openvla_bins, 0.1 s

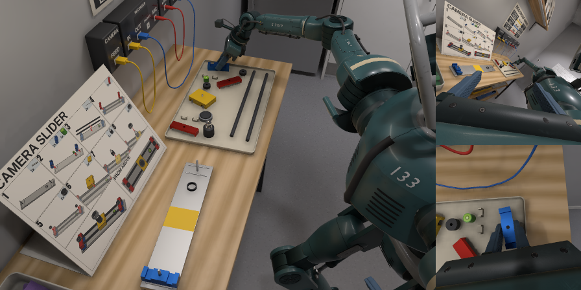R 6 -301 1373, -50 56 66, 9 -72 69, 23. L 148 215 470, -33 -58 75, 84 -54 -5, 110. Base. Camera 792, 0 -70 -71

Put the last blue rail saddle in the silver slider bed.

128 121 121 128 128 128 0 128 128 128 128 128 128 255 128 128 128
